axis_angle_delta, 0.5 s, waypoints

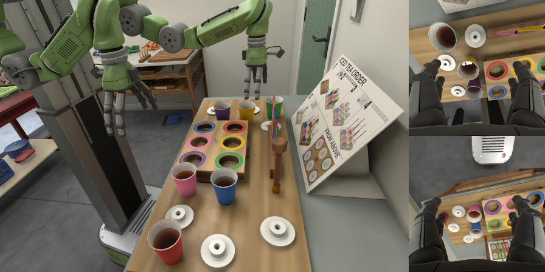R 349 -175 250, 0 0 -100, 0 100 0, 126, tips 18 -74 147, 18 74 147, -18 74 147, -18 -74 147. L 602 205 186, 0 0 -100, 0 -100 0, 126, tips 18 74 147, 18 -74 147, -18 -74 147, -18 74 147. Base. Camera 763 -587 524, -38 74 -55, 92 38 -12

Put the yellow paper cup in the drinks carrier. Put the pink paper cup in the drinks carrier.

right position: -0.1 0.0 0.0; rotation: -0.88 -0.48 0.04 0.1
left position: 0.0 0.0 0.0; rotation: -0.77 -0.64 -0.08 0.1
base: 3.6 -5.2 1.0
